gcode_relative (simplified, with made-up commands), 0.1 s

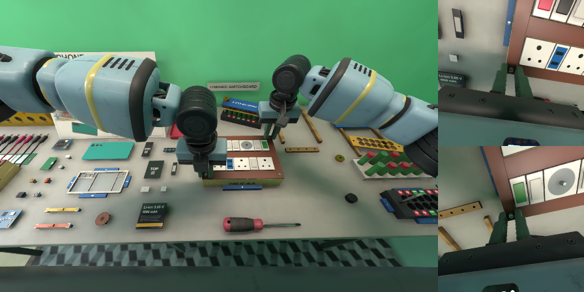R 572 -173 65, 0 -1 -100, 1 100 -1, 16. L 426 38 66, 0 0 -100, -3 -100 0, 16. Base. Head 0 50. Camera 204 0 448, 64 0 -77, 0 -100 0

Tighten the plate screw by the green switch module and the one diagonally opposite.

G4 P0
